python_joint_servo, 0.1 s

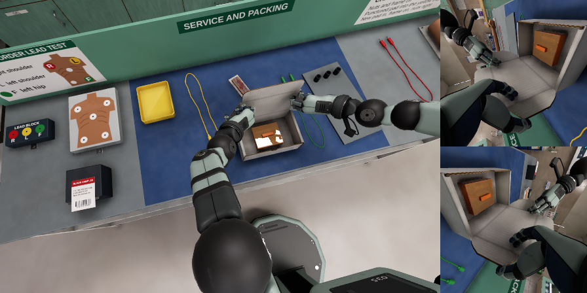R joints 133 12 19 100 -14 11 -103, 626 -70 171, 75 -9 -65, 12 99 -1, 48, tips 11 8 104, 19 69 105, 5 68 105, -8 34 55. L joints 136 10 -2 100 -35 9 -102, 628 151 173, 76 9 -65, -12 99 0, 48, tips 11 -8 105, 20 -69 106, 6 -69 105, -8 -34 56. Torso joints 742. Base. Camera 350 261 779, 29 -5 -95, -24 -97 -2
right.servo_j([2.326, 0.213, 0.336, 1.747, -0.237, 0.192, -1.789])
right.gripper.move(0.048)
right.move_thumb(0.011, 0.008, 0.104)
right.move_index(0.019, 0.069, 0.105)
right.move_middle(0.005, 0.068, 0.105)
right.move_ring(-0.008, 0.034, 0.055)
left.servo_j([2.377, 0.172, -0.041, 1.740, -0.611, 0.151, -1.781])
left.gripper.move(0.048)
left.move_thumb(0.011, -0.008, 0.105)
left.move_index(0.020, -0.069, 0.106)
left.move_middle(0.006, -0.069, 0.105)
left.move_ring(-0.008, -0.034, 0.056)
torso.move(0.742)
base.move(0.000, 0.000, 0.000)

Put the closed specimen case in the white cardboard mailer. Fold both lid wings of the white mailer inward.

right.servo_j([2.351, 0.153, 0.379, 1.796, -0.113, 0.302, -1.650])
right.gripper.move(0.047)
right.move_thumb(0.014, 0.010, 0.104)
right.move_middle(0.005, 0.070, 0.105)
left.servo_j([2.414, 0.114, -0.004, 1.818, -0.507, 0.267, -1.682])
left.move_thumb(0.013, -0.009, 0.105)
left.move_middle(0.005, -0.070, 0.105)
